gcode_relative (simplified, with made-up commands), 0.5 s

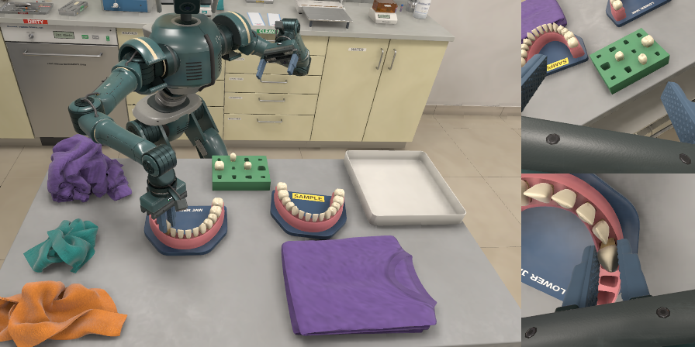R 495 -514 80, 2 1 -100, 4 -100 -1, 19. L 372 73 275, 36 -82 -44, -90 -18 -39, 110. Base. Camera 1112 -986 870, -45 64 -62, 77 63 8

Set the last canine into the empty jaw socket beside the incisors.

T1 G91 G1 X0.1 Y-0.1 Z-13.4 A0.0 B0.0 C0.0 S0.0
